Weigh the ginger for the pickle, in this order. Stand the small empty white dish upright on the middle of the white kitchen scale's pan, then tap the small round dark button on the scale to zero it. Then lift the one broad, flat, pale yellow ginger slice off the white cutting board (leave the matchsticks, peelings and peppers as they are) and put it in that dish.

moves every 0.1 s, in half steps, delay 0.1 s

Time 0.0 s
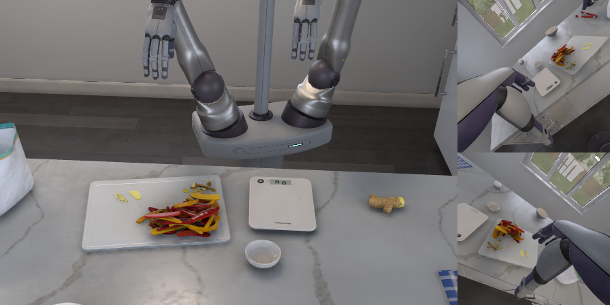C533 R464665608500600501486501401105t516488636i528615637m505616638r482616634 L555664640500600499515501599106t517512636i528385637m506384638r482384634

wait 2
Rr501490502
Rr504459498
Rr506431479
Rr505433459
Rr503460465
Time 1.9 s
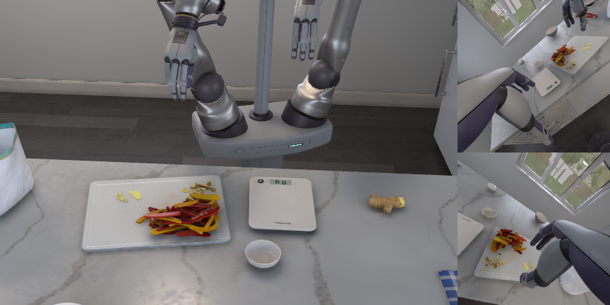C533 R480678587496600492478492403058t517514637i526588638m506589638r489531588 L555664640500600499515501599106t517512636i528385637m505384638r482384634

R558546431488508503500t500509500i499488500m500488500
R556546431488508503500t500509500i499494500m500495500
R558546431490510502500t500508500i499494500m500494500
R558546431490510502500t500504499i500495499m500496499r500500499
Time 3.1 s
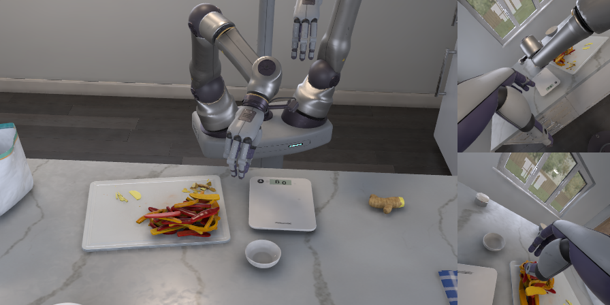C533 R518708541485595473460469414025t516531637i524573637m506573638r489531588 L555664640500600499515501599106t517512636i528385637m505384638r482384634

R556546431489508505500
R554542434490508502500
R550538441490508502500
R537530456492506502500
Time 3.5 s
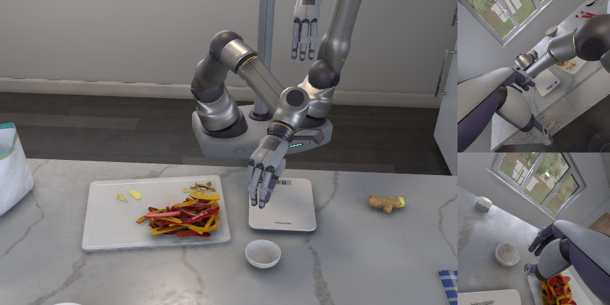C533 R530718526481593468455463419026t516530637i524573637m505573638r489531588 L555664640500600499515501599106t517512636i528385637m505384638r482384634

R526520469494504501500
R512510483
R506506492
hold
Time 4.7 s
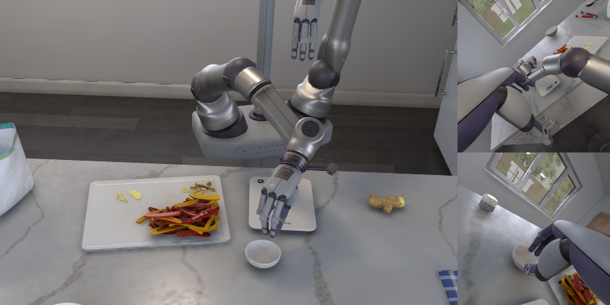C533 R534733518479592465454460421026t516530637i524573637m506573638r489531588 L555664640500600499515501599106t517512636i528385637m506384638r482384634

R499534496
R500530498
R498516499
R498504499
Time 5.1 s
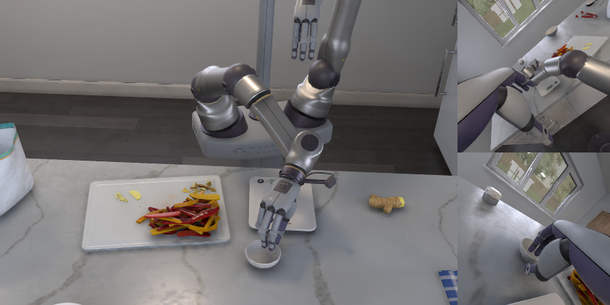C533 R533740517479592465454460421026t516530637i524573637m505573638r489531588 L555664640500600499515501599106t517512636i528385637m505384638r482384634

hold
R500500500t500505500i500497500m500495500
hold
Rt500505500i500497500m500495500
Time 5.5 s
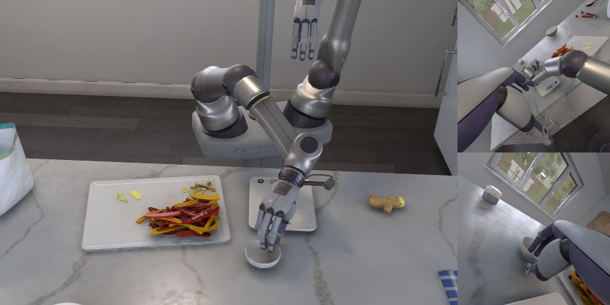C533 R533740517480592465454460421020t516534637i524571637m506569638r489531588 L555664640500600499515501599106t517512636i528385637m505384638r482384634

Rt500504500i500497500m500495500
Rt500504500i500497500m500495500
Rt500504500i500497500m500495500
Rt500504500i500497500m500495500
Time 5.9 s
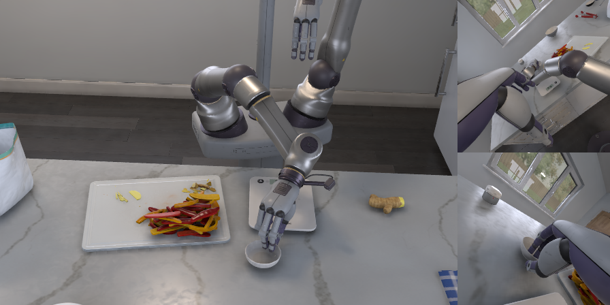C533 R533740517480592465454460421010t516538637i524567637m505563638r489531588 L555664640500600499515501599106t517512636i528385637m505384638r482384634

Rt500504500i500497500m500495500
Rt500504500i500497500m500495500
Rt500499500i500497501m500500499
Ri500496501
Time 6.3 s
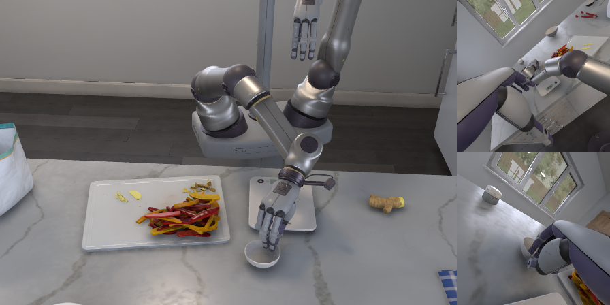C533 R533740517480591465454460421005t516541637i524564638m505560638r489531588 L555664640500600499515501599106t517512636i528385637m505384638r482384634

Ri500495500m500501499
Rt500504499i500498499m500498499
Rt501511497i500496498m500495498r500499496
Rr500498495
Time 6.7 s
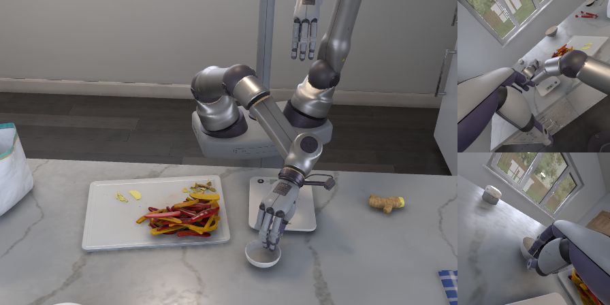C533 R533740517480592465454460421003t516541637i523562638m506560637r489531587 L555664640500600499515501599106t517512636i528385637m505384638r482384634

Rt501510497i500495498m500495498r500499495
R500494500t501510497i499493498m500494498r500499495
R502484501t501511496i499493497m500494497r500499495
R503470505m500493497r500499495
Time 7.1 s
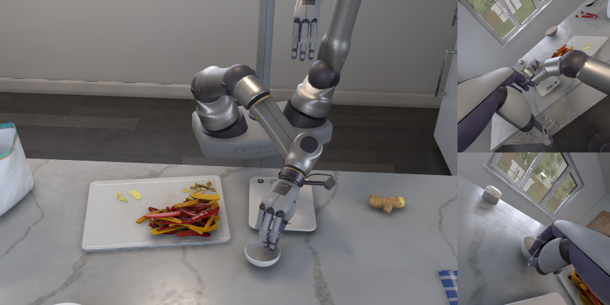C533 R533738517480592465453460421000t517543636i523561638m505559637r489529580 L555664640500600499515501599106t517512636i528385637m506384638r482384634

R504460507r500499495
R504462507t501512496i499493497r500499495
R503470505t501514495i499492497m500492496r500499495
R503480503t501516494i499491496m500491495r500500495
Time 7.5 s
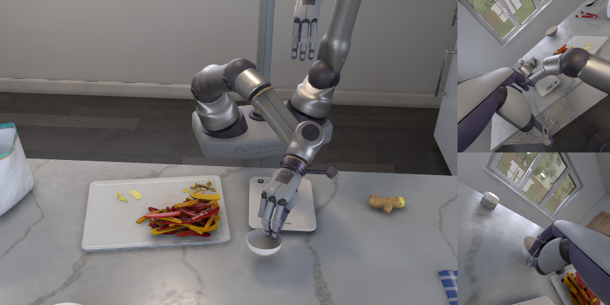C533 R534731519480592465454460421000t517544636i523561637m505558637r489528574 L555664640500600499515501599106t517512636i528385637m506384638r482384634

Rt501517494i499490497
hold
hold
hold
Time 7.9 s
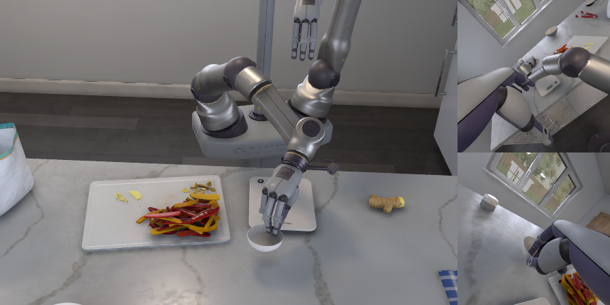C533 R534730519480592465454460421000t517544636i523560638m506558637r489528571 L555664640500600499515501599106t517512636i528385637m506384638r482384634

R503500514
R509498529
R515496546
R519496561
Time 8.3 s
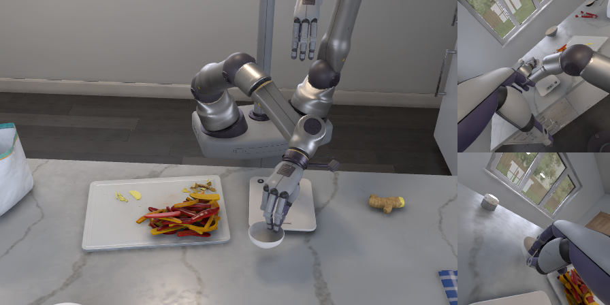C533 R536730525480591465454459421000t517544636i523560638m506558637r489528571 L555664640500600499515501599106t517512636i528385637m506384638r482384634

R524496575
R525496582
R527496588
R527496588
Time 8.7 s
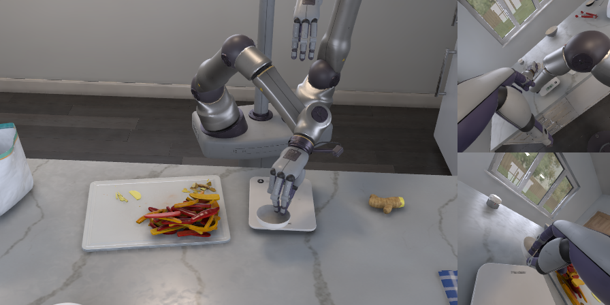C533 R541729543480591464454459421000t517544636i523560638m506558637r489528571 L555664640500600499515501599106t517512636i528385637m506384638r482384634

R525500582
R523504573
R521508565
R517514554
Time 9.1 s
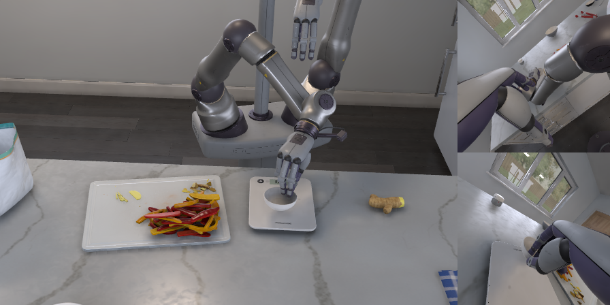C533 R546729559480591464454459421000t517544636i523560638m505558637r489528571 L555664640500600499515501599106t517512636i528385637m505384638r482384634

R511518537
R507522521
R502524510
R501522504
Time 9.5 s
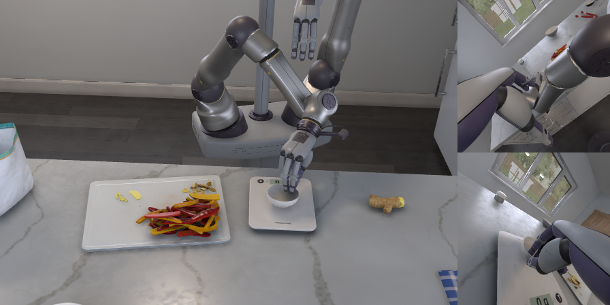C533 R548734565479591465454459421000t517544636i523560638m505558637r489528571 L555664640500600499515501599106t517512636i528385637m505384638r482384634

R500514500
hold
hold
Rt500508497i500495498m500495498
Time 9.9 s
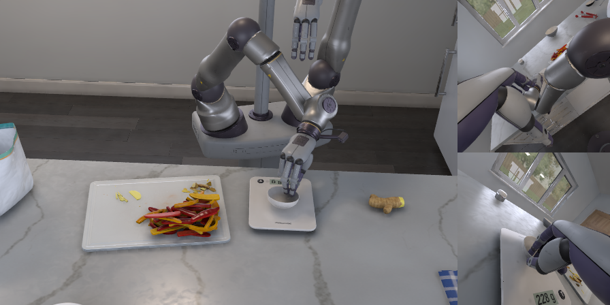C533 R548735565479591465454459421000t517544636i523560638m506558637r489528571 L555664640500600499515501599106t517512636i528385637m505384638r482384634

Rt500501500i500501500m500500501
Rt500499500m500501500
Rt500499500i500502500m500502500
Rt500498500i500502500m500502499
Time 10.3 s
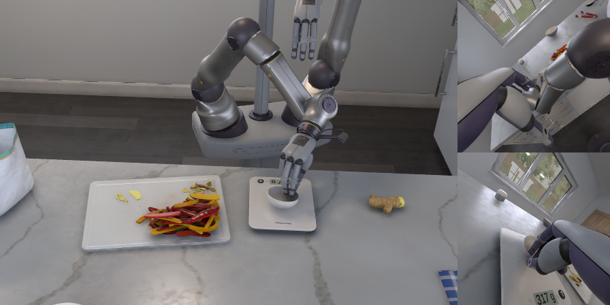C533 R548735565479591465454459421002t517542637i523562638m506559637r489528571 L555664640500600499515501599106t517512636i528385637m506384638r482384634

Rt500497500i500503500m500503500
Rt500490500i501508500m500510500r500500507
Rt500488500i501510500m500514500r500501510
Rt500491500i501509499m500510500r500502510
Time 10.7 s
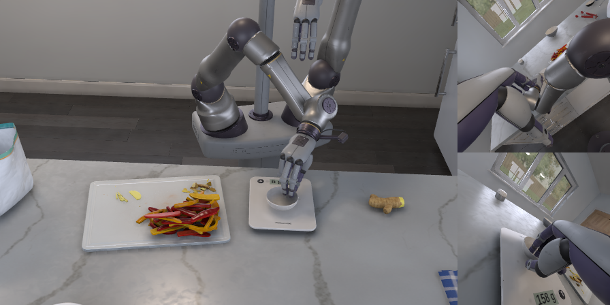C533 R548736565479591465454459421019t517534637i524570638m505569637r489528577 L555664640500600499515501599106t517512636i528385637m505384638r482384634

Rt500496500i500504499r500502510
Rr500501507
Ri500499500r500501505
R500492500i500499501
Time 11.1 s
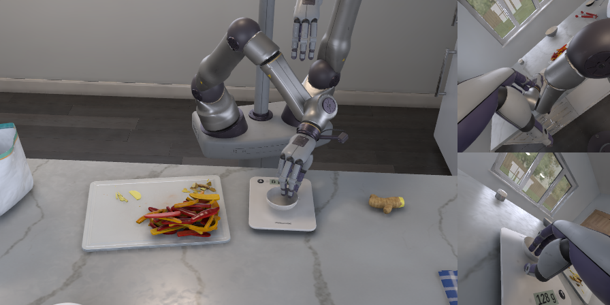C533 R548736565479591465454459421027t517530636i525574637m505574637r489530587 L555664640500600499515501599106t517512636i528385637m506384638r482384634

R500478502
R496466507r500500501
R485458514
R465468527
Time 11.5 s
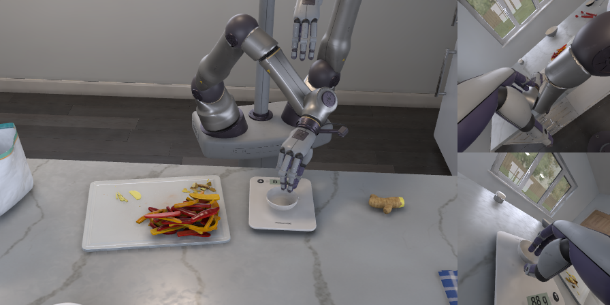C533 R547729567479591465454459421027t517530637i524573638m505574637r489530588 L555664640500600499515501599106t517512636i528385637m505384638r482384634

R442486540
R430502545
R432506543
R445510536
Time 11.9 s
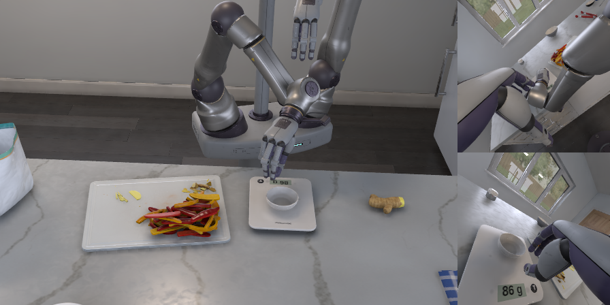C533 R533728576479591465454459421027t517530637i524573638m506574637r489530588 L555664640500600499515501599106t517512636i528385637m505384638r482384634

R462518523
R482524512
R491528506
R498528500
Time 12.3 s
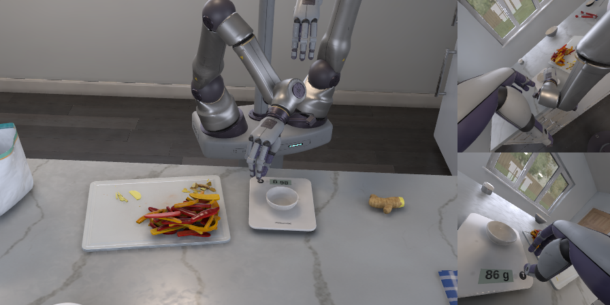C533 R527732579479591465454459421027t517530637i524573638m506574637r489530588 L555664640500600499515501599106t517512636i528385637m506384638r482384634

R500528500
R500520500
hold
R500498498
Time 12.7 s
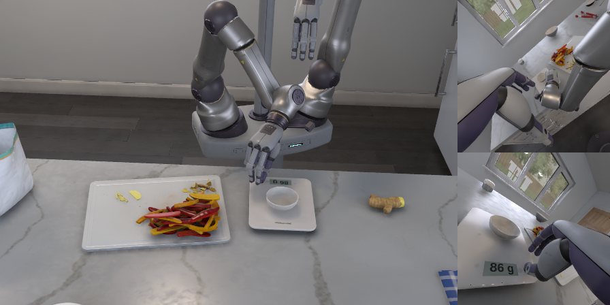C533 R527736580480591465453459421024t517532636i524573638m505574637r489530588 L555664640500600499515501599106t517512636i528385637m505384638r482384634

R500482498t499497501
R500460500t499497501
R500442500
R500440500
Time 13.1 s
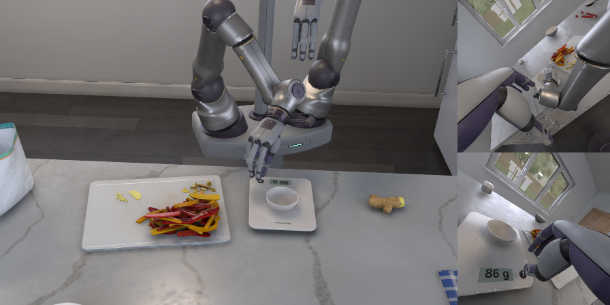C533 R527726579479591465454460421028t516529637i524573638m505574637r489530588 L555664640500600499515501599106t517512636i528385637m506384638r482384634

R500452500t500501500
R500470502t500501500
R500488500
hold
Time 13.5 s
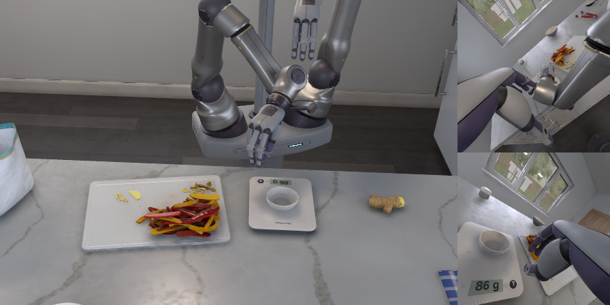C533 R528721579479591465454459421027t516530637i524573638m505574637r489530588 L555664640500600499515501599106t517512636i528385637m506384638r482384634

hold
R500500500t500499500i500502500m500499500
Rt500490502i501512503m500491496
Rt500475502i503527502m500482487
Rt500465500i503534500m500471473
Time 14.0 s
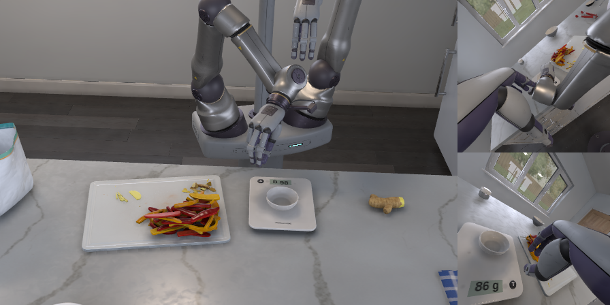C533 R527721579479591465454459421034t516524638i525581640m506568635r489530588 L555664640500600499515501599106t517512636i528385637m506384638r482384634

Rt500469497i503528497m500475473
Rt500481496
Rm500493490
Rm500496492
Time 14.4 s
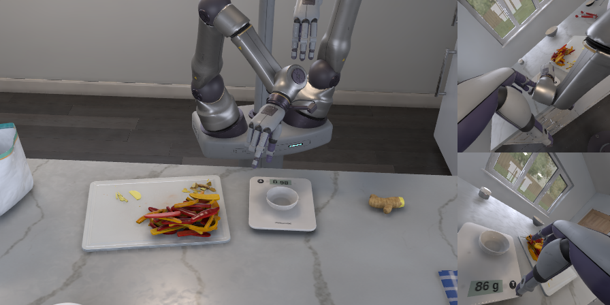C533 R527721579479591465454459421071t516489636i528613638m506540606r489530588 L555664640500600499515501599106t517512636i528385637m506384638r482384634

Rm500497493
R492498500t500510501i499495500
R479494497501502498500t500516502i499489501
R460488495505504495500t500515501i499487500
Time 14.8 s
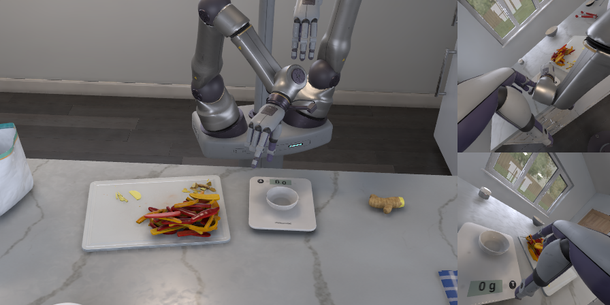C533 R526721579479591465453460421064t516493636i528611638m506536599r489530588 L555664640500600499515501599106t517512636i528385637m505384638r482384634

R439482494507506494500t500511499i499488500
R422480492509508494500t500509494i499489495
R411480488510510491500t500510487i499488486
R403484488510510491500t501513481i500487477
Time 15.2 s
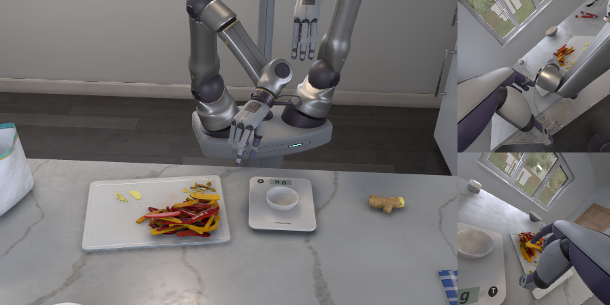C533 R512717578482594472447467422038t517510634i526594636m506536599r489530588 L555664640500600499515501599106t517512636i528385637m506384638r482384634

R401488488509510494500t500511484i499488481
R403494490509510494500t500510489i499489489
R403500490510510491500t500505496i500494498
R399508489510510491500t500504498i500498498m500500499r500500499
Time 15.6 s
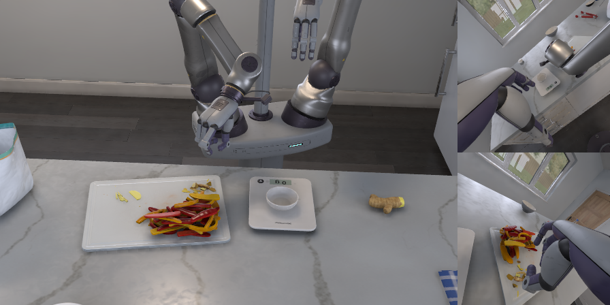C533 R491715576487597481440476424016t517524615i526578614m506536599r489530588 L555664640500600499515501599106t517512636i528385637m506384638r482384634

R401514488510510491500i500498500m500501500r500501500
R403518488508510492500i500498499m500501500r500500499
R403526490509510494500t500504499i499494498m500499497r500499497
R407530491509510494500t500500499i500500501m500499500r500500501
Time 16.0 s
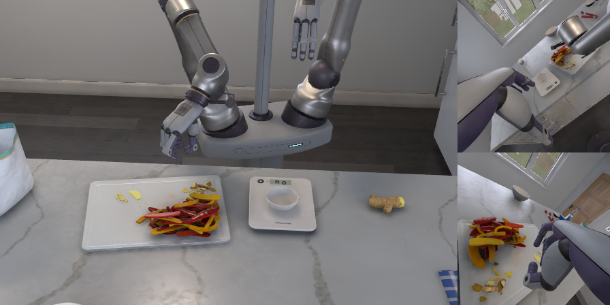C533 R469719573493599489433487427013t517527614i525576614m506537598r489531588 L555664640500600499515501599106t517512636i528385637m506384638r482384634

R409536488509510494500t500503499i500497499m500499499r500500499
R418538491509510494500t500500499i500501502m500501502r500500502
R428536492507508494500t500502499i500497499m500501500r500500499
R441528493505506497500t500499500i500501501m500500501r500500501
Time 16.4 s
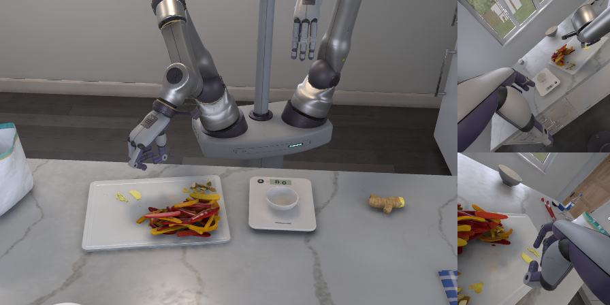C533 R450727572498600497427496432009t517529613i525573614m505536598r489530587 L555664640500600499515501599106t517512636i528385637m505384638r482384634

R458520496503504497500m500500501
R477512497502504500500
hold
R500500498500500500500
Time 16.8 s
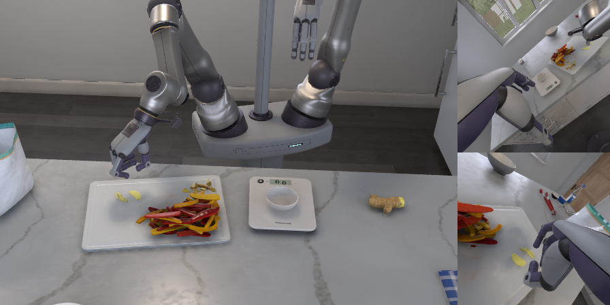C533 R443731571500600500425500434010t517529613i525574614m505536599r489530588 L555664640500600499515501599106t517512636i528385637m505384638r482384634

hold
R500500500
R502506500
R505516497
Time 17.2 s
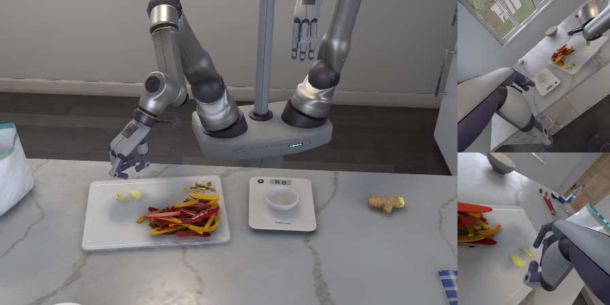C533 R443731571500600500425500434010t517528613i525574614m505536599r489530588 L555664640500600499515501599106t517512636i528385637m506384638r482384634

R509528494500498500500
R510540491
R511542493500498500500
R507540494
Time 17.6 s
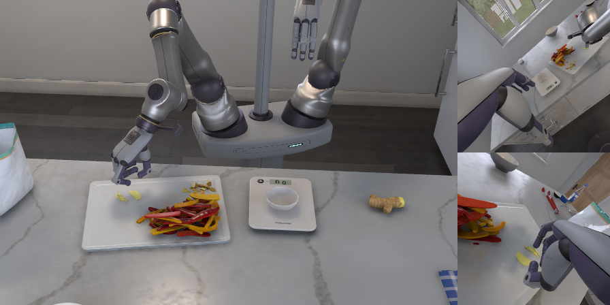C533 R445738570500600500426500433010t517528613i525574614m506536599r489530588 L555664640500600499515501599106t517512636i528385637m506384638r482384634

R503534497
R502528500
R500522500
R498520500
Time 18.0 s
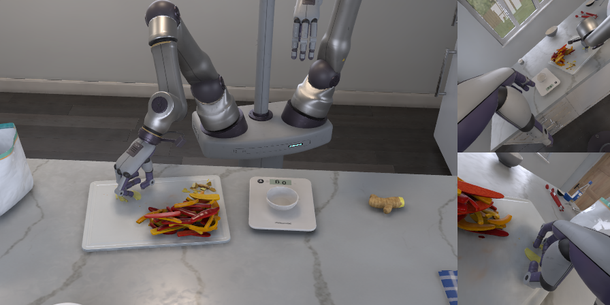C533 R445745569500600500426500433010t517528613i525574614m506536599r489530588 L555664640500600499515501599106t517512636i528385637m506384638r482384634

R500516500
hold
Rt500502501i500498501
Rt500504501i499496501
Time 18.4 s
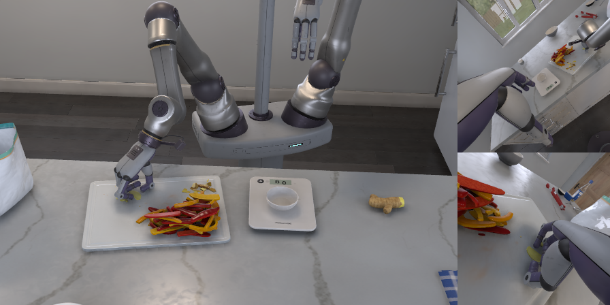C533 R445746569500600499426500433010t517529612i525574613m505536599r489530588 L555664640500600499515501599106t517512636i528385637m505384638r482384634

hold
Rt501504501i500496501
Ri500496501
Ri500496501
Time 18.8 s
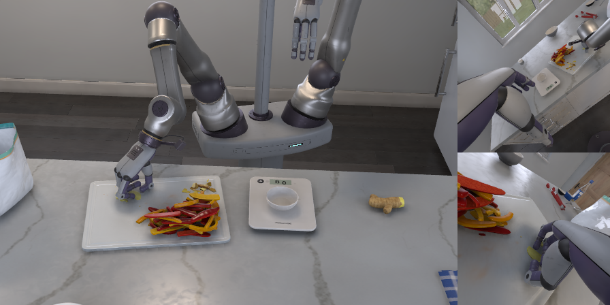C533 R445746569500600499426500433004t517532613i525568613m505536599r489530588 L555664640500600499515501599106t517512636i528385637m506384638r482384634

Rt501503501i500496501
Rt500503501i499496501
Rt501500500i500499500m500500499
Rt501502499i500499499m500498495r500499495
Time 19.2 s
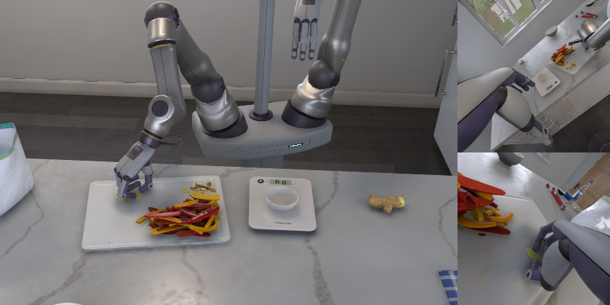C533 R445746569500600499426500433001t517533613i524564614m505536599r489530588 L555664640500600499515501599106t517512636i528385637m506384638r482384634

hold
Rt501503499i500497499m500498495r500499495
R498510500m500498495r500499495
Rm500498495r500499495
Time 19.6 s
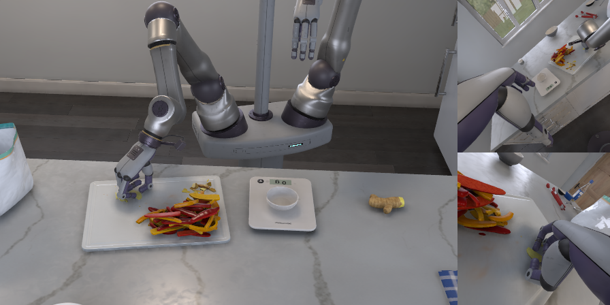C533 R445747569500600499426500433000t517535612i524565613m505534593r489529582 L555664640500600499515501599106t517512636i528385637m505384638r482384634

Rm500498495r500499495
Rm500499495r500499495
Rt500501500m500499495r500499495
hold
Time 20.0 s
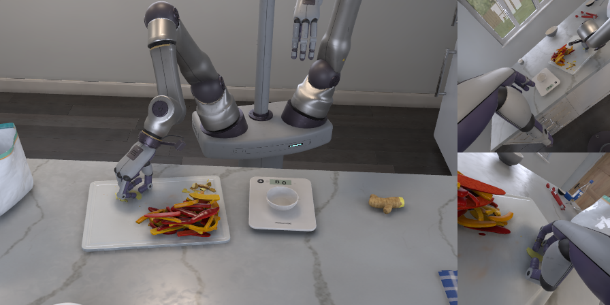C533 R445747569500600499426500433000t517535612i524564613m505532586r489528576 L555664640500600499515501599106t517512636i528385637m505384638r482384634

R500508500m500500496r500501497
R500502500
R500494500
R500486502
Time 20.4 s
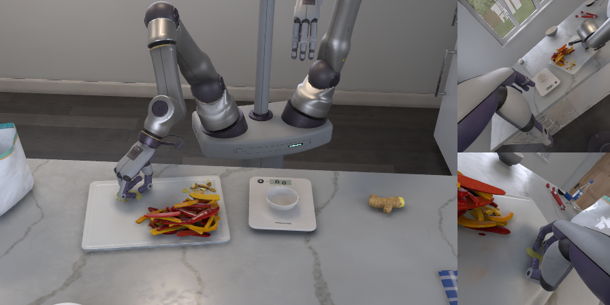C533 R445746569500600500426500433000t517535613i524564613m505532582r489529572 L555664640500600499515501599106t517512636i528385637m505384638r482384634

R500480502t501502499i500497499
R500478500
R500474500t500502499i500496499
R500470500i500496498
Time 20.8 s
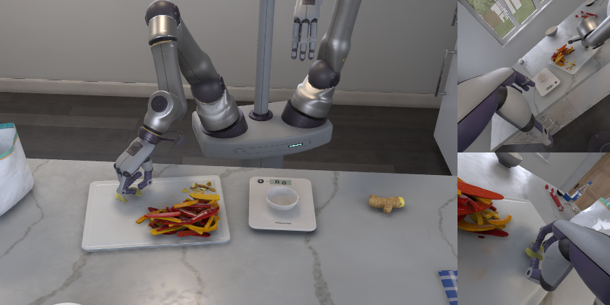C533 R445742569500600500426500433000t518536613i524564614m506532582r489529572 L555664640500600499515501599106t517512636i528385637m506384638r482384634

R500470500
R500472500
R500476500
hold
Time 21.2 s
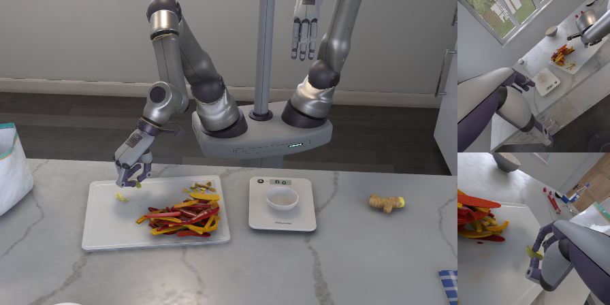C533 R445736569500600500426500433000t518537613i524564615m506532582r489529572 L555664640500600499515501599106t517512636i528385637m505384638r482384634

R500496500
hold
hold
R512490499500498500500
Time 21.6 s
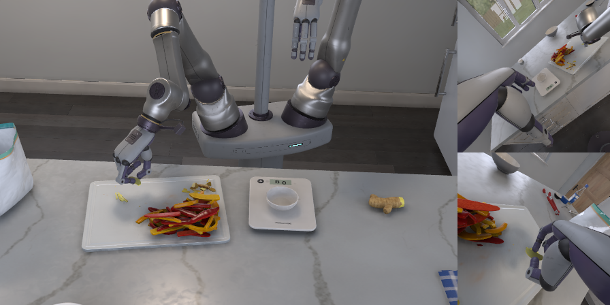C533 R445735569500600500426500433000t518537613i524564614m506532582r489529572 L555664640500600499515501599106t517512636i528385637m506384638r482384634

R526478498
R544464494502498500500
R562454492501496498500
R578452490501494498500
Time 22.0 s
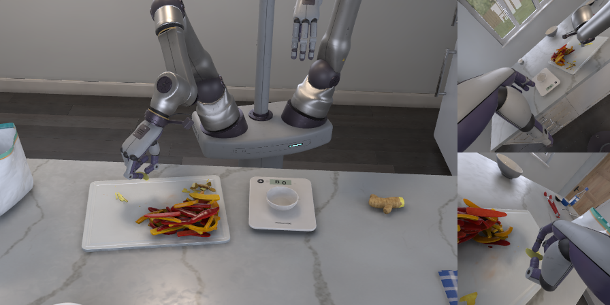C533 R455727568501600500428501431000t518537613i524564614m506532582r489529572 L555664640500600499515501599106t517512636i528385637m505384638r482384634

R586456488503494497500
R594468488503494497500
R598480489503494497500
R600490487503494497500
